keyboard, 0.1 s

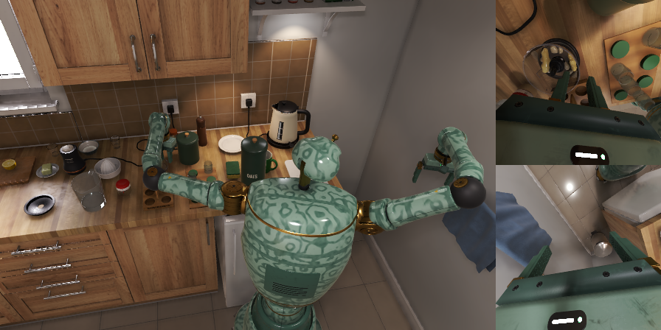R 741 959 994, 0 100 0, -98 0 17, 110. L -354 1089 1249, 1 100 -1, 95 -2 -32, 33. Base. Camera 1215, 2 67 74, 100 -2 0

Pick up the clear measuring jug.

L> d15 r2 w2 k1 e8
